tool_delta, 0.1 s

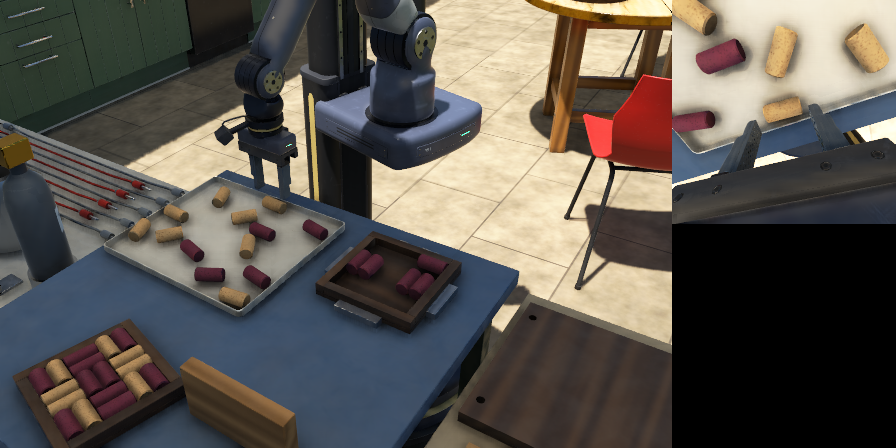R -145 635 1077, 1 100 0, -78 1 63, 58. Base. Camera 692, -2 56 83, 100 3 0

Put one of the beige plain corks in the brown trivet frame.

R499500507 B500500500
